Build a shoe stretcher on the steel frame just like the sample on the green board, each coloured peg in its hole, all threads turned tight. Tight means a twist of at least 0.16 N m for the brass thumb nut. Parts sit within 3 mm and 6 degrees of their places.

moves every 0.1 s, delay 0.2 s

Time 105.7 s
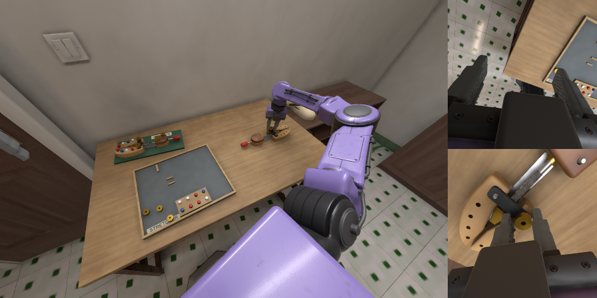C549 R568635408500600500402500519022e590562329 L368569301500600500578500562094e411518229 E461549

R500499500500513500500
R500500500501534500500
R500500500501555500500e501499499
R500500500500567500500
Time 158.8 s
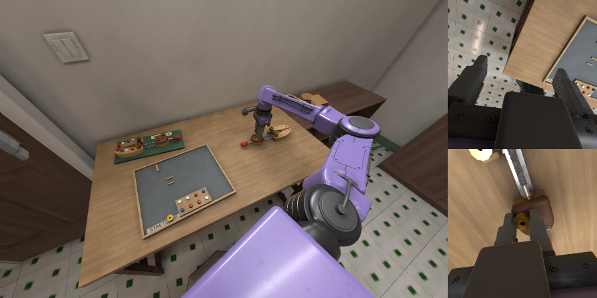C549 R547633397500600500521500402021e593570327 L368569301500600500578500562094e411518229 E461549

hold
R500500500500500500510
R500500500500500500507
hold
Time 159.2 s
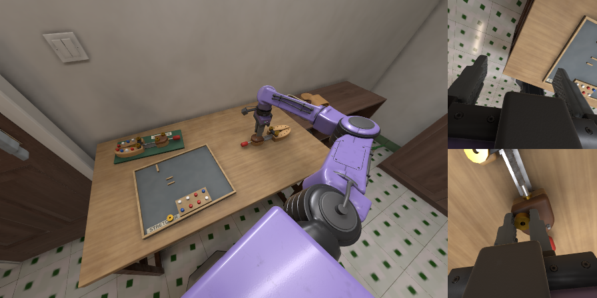C549 R547633397500600500519500402031e594570327 L368569301500600500578500562094e411518229 E461549

hold
R500499499500486500500
R500499499500463500500
R500499500500441500500
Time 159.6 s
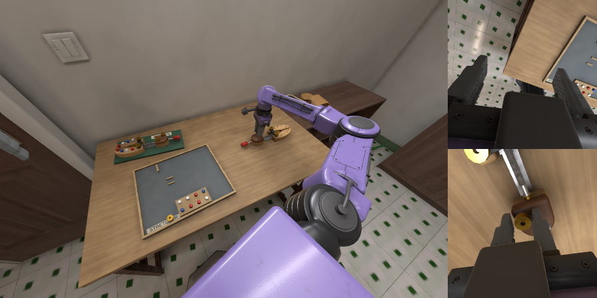C549 R547633397500600500521500402028e594570327 L368569301500600500578500562094e411518229 E461549

R500500500500428500500
R500500500500424500500
R500500500500423500500
R500500500500423500500
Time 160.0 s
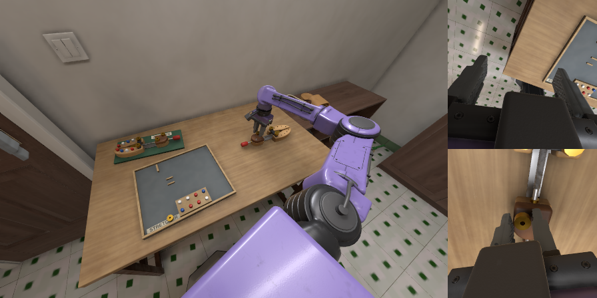C549 R547633397500600500580500440028e594570327 L368569301500600500578500562094e411518229 E461549

R500500500500423500500
R500500500500423500500
R500500500500423500500
R500500500500423500500
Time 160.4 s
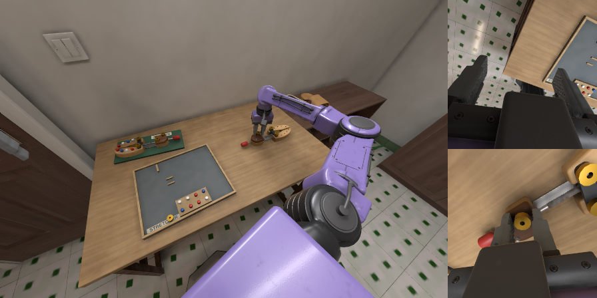C549 R547633397500600500597500523028e594570327 L368569301500600500578500562094e411518229 E461549

R500499500500423500500
R500499500500423500500
R500500500500423500500
R500500499500423499500
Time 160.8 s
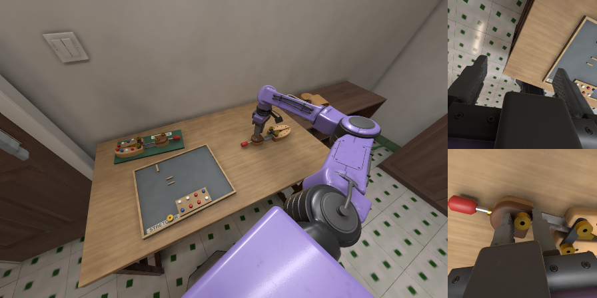C549 R547633397499600500545500589028e594570327 L368569301500600500578500562094e411518229 E461549

R500500499501422500500
R500500500501422500500
R500500500500423500500
R500500500500423500500
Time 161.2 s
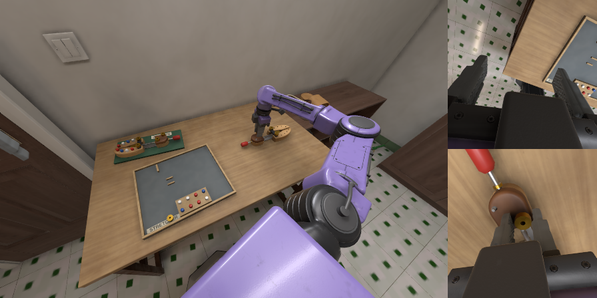C549 R547633397500600500460500592028e594570327 L368569301500600500578500562094e411518229 E461549

R499500500500423500500
R500500500500423500500
R500499500500423500500e501504499 Le500500499
R500499500500423500500
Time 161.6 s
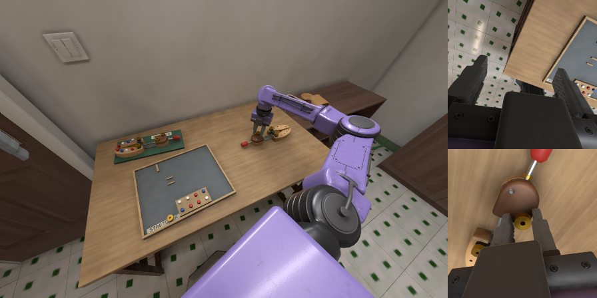C549 R547633397500600500404500529028e593570327 L368569301500600500578500562094e411518229 E461549

R501500500500423500500
R500500500500436500500
R500500500500459500500
R500500499500481500500
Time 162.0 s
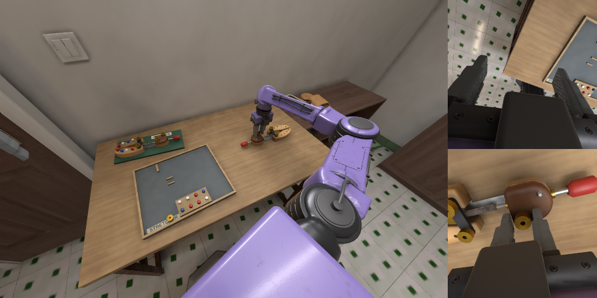C549 R547633397500600500415500447028e593571327 L368569301500600500578500562094e411518228 E461549

hold
hold
hold
R500500500500500500471
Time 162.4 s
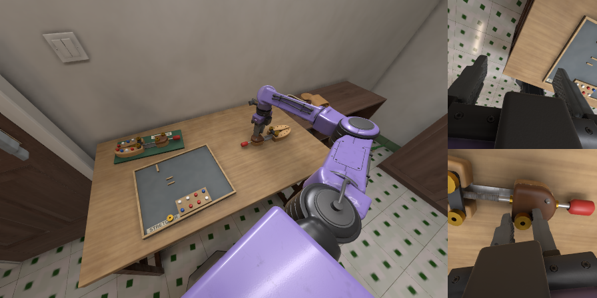C549 R547633397500600500425500434028e594571327 L368569301500600500578500562094e411518229 E461549

hold
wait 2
R500500500500504500500
R500500500500525500500
R500500500500548500500
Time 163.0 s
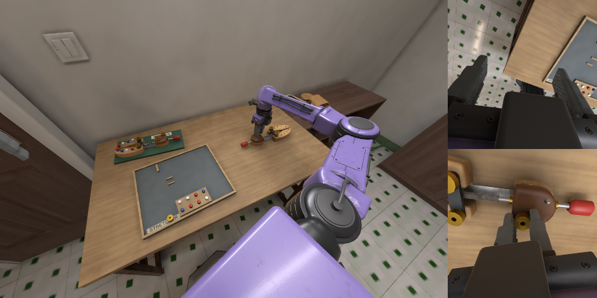C549 R547633397500600500425500434022e594571327 L368569301500600500578500562094e411518229 E461549

R500500500500567500500
R500500500500574500500
R500500500500577500500
R500500500500577500500
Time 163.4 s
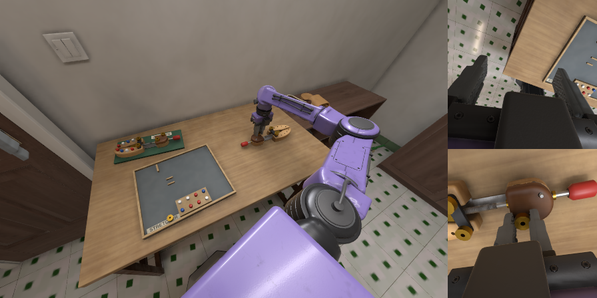C549 R547633397500600500402500479022e594570327 L368569301500600500578500562094e411518229 E461549

R500500500500577500500
R500500500500577500500
R500500500500577500500
R500500500500578500500
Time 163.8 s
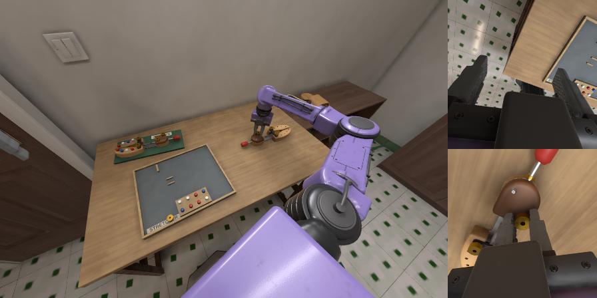C549 R547633397500600500421500561022e594570327 L368569301500600500578500562094e411518229 E461549

R500500500500578500500
R500500500500577500500
R501500500500577500500
R501500500500577500500
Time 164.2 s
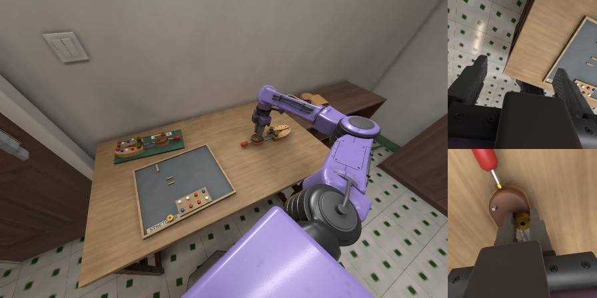C549 R547633397500600500496500600022e594570327 L368569301500600500578500562094e411518229 E461549

R501500500500577500500
R500500499500577500500
R500500499500577500500
R500500499500578500500
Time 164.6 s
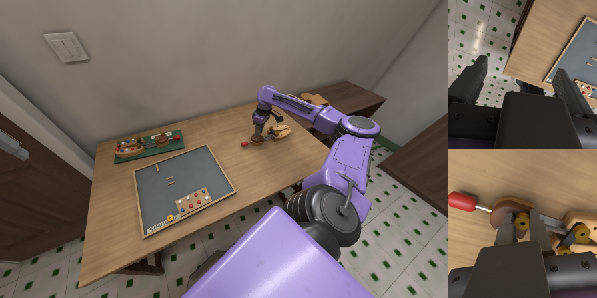C549 R547633397500600500574500567022e594570327 L368569301500600500578500562094e411518228 E461549

R500500499500578500500
R500500499500577500500
R500500499500577500500
R500500499500577500500e500503500
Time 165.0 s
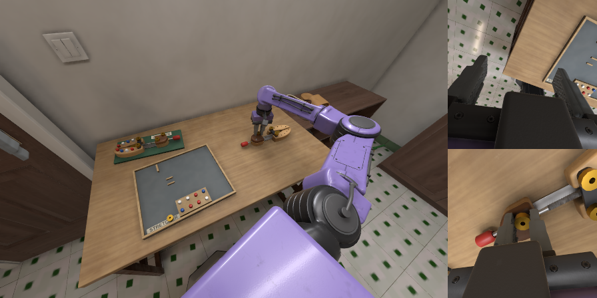C549 R547633397500600500599500486022e594569327 L368569301500600500578500562094e411518228 E461549

R500500499500577500500
R500500499500573500500
R500500500500553500500
R500500500500530500500
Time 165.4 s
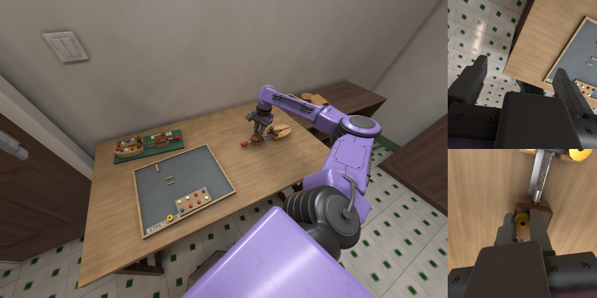C549 R547632397500600500553500415022e594569327 L368568301500600500578500562094e411518229 E461549

hold
hold
hold
hold
